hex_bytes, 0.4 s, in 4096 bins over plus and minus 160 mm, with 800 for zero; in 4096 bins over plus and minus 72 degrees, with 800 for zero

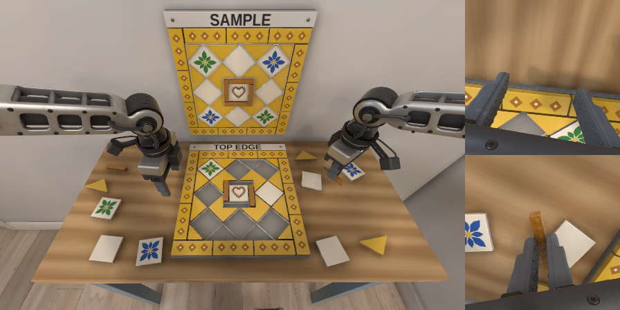R 273 439 321, 1 100 0, -80 0 -59, 11. L -162 441 301, 1 100 0, 10 0 100, 71. Base. Head -1 49. Camera 502, 0 75 66, 100 0 0

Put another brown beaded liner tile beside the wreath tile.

4B2C647FA7FE7FA562FFFCC47E67FA7FB7FD86C5B6800800800800800
